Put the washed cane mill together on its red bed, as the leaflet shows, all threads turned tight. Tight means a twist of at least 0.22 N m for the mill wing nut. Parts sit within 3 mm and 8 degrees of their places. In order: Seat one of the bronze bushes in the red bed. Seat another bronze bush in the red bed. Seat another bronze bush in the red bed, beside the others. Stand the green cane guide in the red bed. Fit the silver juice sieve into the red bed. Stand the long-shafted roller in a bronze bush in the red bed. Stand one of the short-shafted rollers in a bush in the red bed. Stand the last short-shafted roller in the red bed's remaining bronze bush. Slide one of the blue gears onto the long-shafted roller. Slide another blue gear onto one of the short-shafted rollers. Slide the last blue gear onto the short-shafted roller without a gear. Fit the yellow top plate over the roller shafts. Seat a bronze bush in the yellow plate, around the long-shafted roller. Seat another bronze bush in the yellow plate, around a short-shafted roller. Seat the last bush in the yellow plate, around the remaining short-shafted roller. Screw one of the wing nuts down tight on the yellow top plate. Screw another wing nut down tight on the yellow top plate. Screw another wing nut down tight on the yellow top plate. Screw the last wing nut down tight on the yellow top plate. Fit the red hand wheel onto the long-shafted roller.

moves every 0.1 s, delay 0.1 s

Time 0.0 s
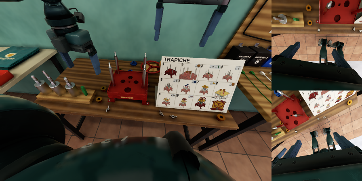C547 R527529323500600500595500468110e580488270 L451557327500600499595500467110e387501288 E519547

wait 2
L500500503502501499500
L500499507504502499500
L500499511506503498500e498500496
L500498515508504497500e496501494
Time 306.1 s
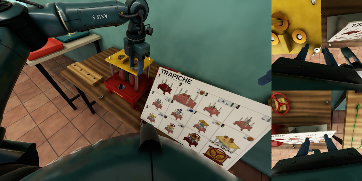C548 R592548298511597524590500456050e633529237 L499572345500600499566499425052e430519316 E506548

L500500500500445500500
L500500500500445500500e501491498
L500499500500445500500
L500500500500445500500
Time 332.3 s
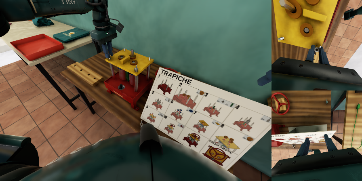C548 R592548298511597524590500456050e633529237 L464570372500600501449501414016e419509310 E506548

L500504500500474500500
L500504500500494500500
L500503500500521500500
L500501500500543500500
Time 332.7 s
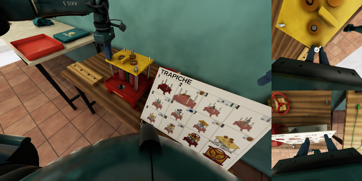C548 R592548298511597524590500456050e633529237 L464571372499600501472501404016e420509310 E506548

L500500500500554500500e497505500
L500500500500556500500
L500500500500555500500
L500500500500555500500
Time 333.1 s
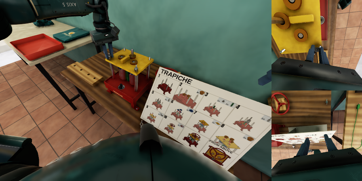C548 R592548298511597524590500456050e633529237 L464571372501600501413501451016e419511311 E506548

L500500500501555499500
L500500500500555499500
L500500500500555500500
L500500500500556499500e501503502
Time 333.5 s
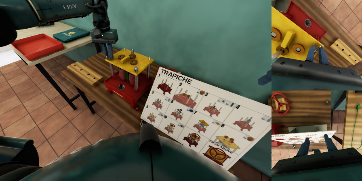C548 R592548298511597524590500456050e633529237 L464571372502600499405502531016e418514312 E506548

L500500500500555499500
L500500500500555499500
L500500500500556499500
L500500500500556499500
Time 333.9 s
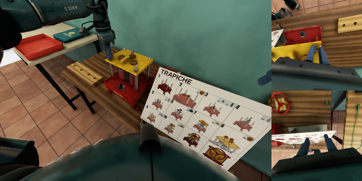C548 R592548298511597524590500456050e633529237 L464571372502600497458503591016e418517312 E506548

L500500500500555499500
L500500500500555500500
L500500500500556500500e503500501
L500500500500556500500
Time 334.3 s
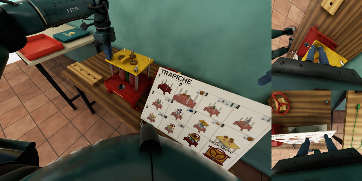C548 R592548298511597524590500456050e633529237 L464571372500600496538503592016e418519313 E506548

L500500500500556500500
L500500500500555500500
L500500500500555500500
L500500500500555500500
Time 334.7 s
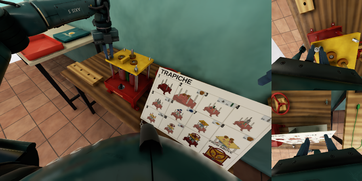C548 R592548298511597524590500456050e633529237 L464571372498600497594503534016e419520314 E506548

L500500500500555500500
L500500500500551500500
L500500500500532500500
L500500500500512500500
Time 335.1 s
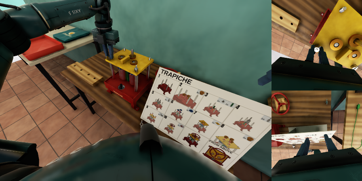C548 R592548298511597524590500456050e633529237 L464571372497600499592502461016e418522314 E506548

hold
hold
L500500500500500500536
hold
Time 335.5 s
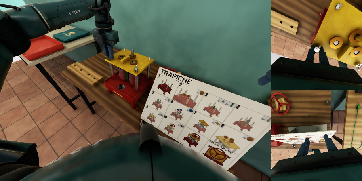C548 R592548298511597524590500456050e633529237 L464571372497600499590502456017e418522314 E506548

hold
hold
hold
hold
